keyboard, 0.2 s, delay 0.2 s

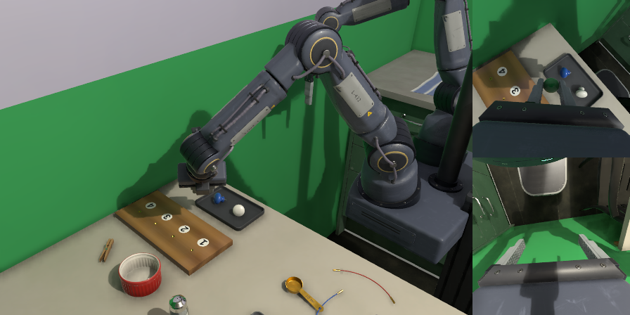R 257 524 1232, 0 100 0, -73 0 -68, 110. L -89 635 897, -6 81 58, 100 1 9, 31. Camera 727, 0 52 85, 100 1 0

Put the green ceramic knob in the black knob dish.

L> d9 f11 w2 i3 e6 x5
